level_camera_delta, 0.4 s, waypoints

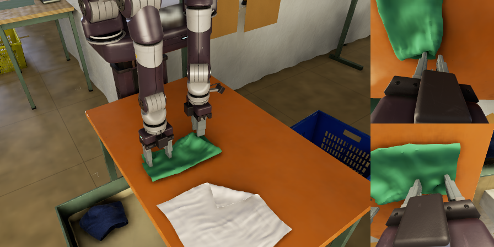R -106 666 672, 0 100 0, -85 0 -53, 60. L 27 637 775, 0 100 0, -39 -1 92, 26. Base. Camera 1481, -2 62 79, 100 3 0

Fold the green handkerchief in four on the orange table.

R500502499500500499500 L498527502500500500500 B500500500
